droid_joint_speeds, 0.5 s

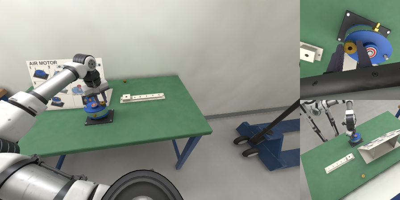R joints -72 102 82 99 77 96 117, 714 179 130, 0 -1 -100, -56 83 -1, 26. Torso joints 599. Camera 252 -13 546, 72 -12 -69, -16 -99 0

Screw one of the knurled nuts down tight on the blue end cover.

[0.00, -0.02, -0.01, 0.00, 0.01, 0.02, 0.26, 1.00, 0.000]
